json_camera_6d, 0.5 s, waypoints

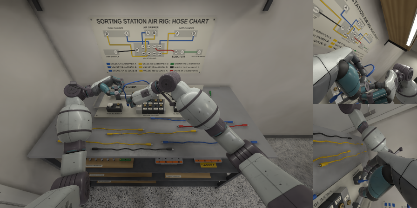R -104 -12 715, -29 17 94, -91 25 -32, 33, tips 21 31 153, 33 85 154, 9 85 154. L -178 -76 673, 92 38 -9, -37 79 -49, 0, tips 24 -47 134, 28 -65 136, 9 -56 78. Base. Head 0 45. Camera 663, 0 -71 -71
{"right": {"position": [-0.104, -0.012, 0.715], "rotation": [0.288, 0.954, -0.089, -0.913, 0.246, -0.325], "gripper": 0.033, "thumb": [0.021, 0.031, 0.153], "index": [0.033, 0.085, 0.154], "middle": [0.009, 0.085, 0.154]}, "left": {"position": [-0.178, -0.076, 0.673], "rotation": [0.116, -0.489, -0.865, -0.370, 0.787, -0.494], "gripper": 0.000, "thumb": [0.024, -0.047, 0.134], "index": [0.028, -0.065, 0.136], "middle": [0.009, -0.056, 0.078]}, "base": [0.000, 0.000, 0.000], "head": [-0.001, 0.785]}

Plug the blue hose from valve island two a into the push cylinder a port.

{"right": {"position": [-0.168, 0.003, 0.757], "rotation": [0.275, 0.961, -0.035, -0.912, 0.249, -0.326], "gripper": 0.035, "thumb": [0.021, 0.030, 0.153], "index": [0.033, 0.086, 0.154], "middle": [0.009, 0.086, 0.154]}, "left": {"position": [-0.179, -0.076, 0.673], "rotation": [0.115, -0.489, -0.865, -0.369, 0.787, -0.494], "gripper": 0.001, "thumb": [0.028, -0.070, 0.120], "index": [0.033, -0.043, 0.120], "middle": [0.009, -0.055, 0.079]}, "base": [0.000, 0.000, 0.000], "head": [0.000, 0.785]}
